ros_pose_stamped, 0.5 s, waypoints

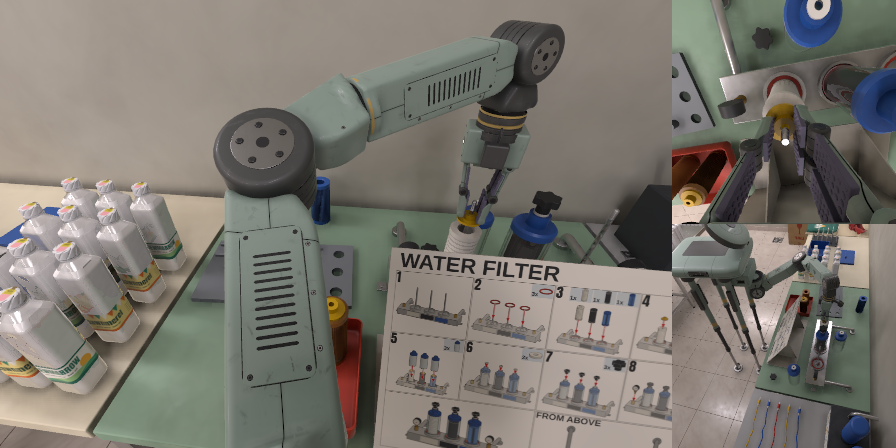R 700 -249 228, 0 0 -100, -31 -95 0, 19. Base. Camera 243 -1 544, 79 -1 -61, -1 -100 0
pose: {position: {x: 0.7003, y: -0.2495, z: 0.2284}, orientation: {x: -0.988, y: 0.156, z: 0.000, w: 0.000}}
gripper: {position: 0.0195}
base: {forward: 0.0000, left: 0.0000, turn_left: 0.000}

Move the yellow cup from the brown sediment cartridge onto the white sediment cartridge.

pose: {position: {x: 0.7005, y: -0.2496, z: 0.2061}, orientation: {x: -0.988, y: 0.156, z: 0.000, w: -0.001}}
gripper: {position: 0.0138}
base: {forward: 0.0000, left: -0.0001, turn_left: 0.000}
